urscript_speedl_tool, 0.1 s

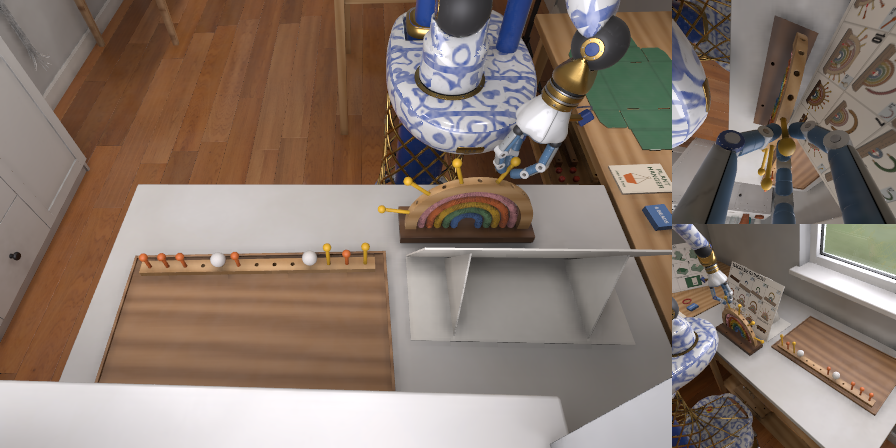R 298 621 579, -27 96 -4, -22 -11 -97, 11, tips 0 -12 146, 12 7 146, -12 7 146. Base. Camera 836, -4 81 59, 100 4 0

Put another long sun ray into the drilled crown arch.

speedl(in_tool([-0.002, 0.001, -0.018, 0.00, 0.00, 0.00]), a=5)
rq_move(192)
set_thumb([0.000, -0.036, 0.000])
set_index([0.038, 0.014, 0.000])
set_middle([-0.041, 0.027, 0.000])
set_base([0.000, 0.000, 0.00])
